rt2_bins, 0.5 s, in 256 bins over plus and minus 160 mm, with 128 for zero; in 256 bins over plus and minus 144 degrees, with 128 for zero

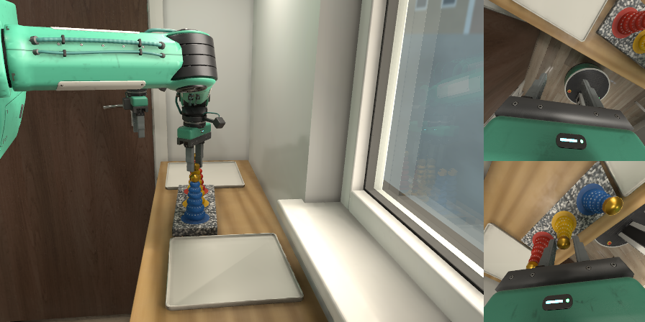R 560 164 149, -1 1 -100, -72 -70 -1, 35. L 430 414 202, 0 0 -100, 9 -100 0, 70. Base. Camera 305 -922 516, 33 89 -30, 94 -34 2

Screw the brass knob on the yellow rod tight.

0 119 125 157 128 128 127 174 128 128 128 128 128 128 93 128 128 128
